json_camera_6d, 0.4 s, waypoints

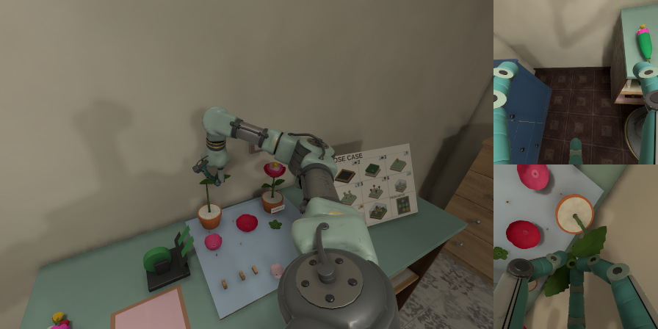R -111 50 779, -11 73 67, -47 -63 61, 9, tips 0 -20 148, 6 6 146, -6 5 146. L -485 389 -136, -52 26 81, 60 -56 57, 142, tips 0 82 147, 71 -41 147, -71 -41 147. Base. Head -61 31. Camera 668, 0 -86 -51
{"right": {"position": [-0.111, 0.050, 0.779], "rotation": [-0.877, 0.251, -0.410, -0.469, -0.634, 0.615], "gripper": 0.009, "thumb": [0.000, -0.020, 0.148], "index": [0.006, 0.006, 0.146], "middle": [-0.006, 0.005, 0.146]}, "left": {"position": [-0.485, 0.389, -0.136], "rotation": [-0.601, -0.787, -0.137, 0.603, -0.560, 0.568], "gripper": 0.142, "thumb": [0.000, 0.082, 0.147], "index": [0.071, -0.041, 0.147], "middle": [-0.071, -0.041, 0.147]}, "base": [0.000, 0.000, 0.000], "head": [-1.058, 0.534]}

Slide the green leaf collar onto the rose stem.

{"right": {"position": [-0.147, 0.030, 0.776], "rotation": [-0.870, 0.246, -0.427, -0.482, -0.601, 0.637], "gripper": 0.000, "thumb": [0.000, -0.013, 0.145], "index": [0.004, 0.002, 0.144], "middle": [-0.003, 0.002, 0.144]}, "left": {"position": [-0.485, 0.389, -0.137], "rotation": [-0.601, -0.787, -0.138, 0.603, -0.560, 0.568], "gripper": 0.142, "thumb": [0.000, 0.082, 0.147], "index": [0.071, -0.041, 0.147], "middle": [-0.071, -0.041, 0.147]}, "base": [0.000, 0.000, 0.000], "head": [-1.057, 0.535]}
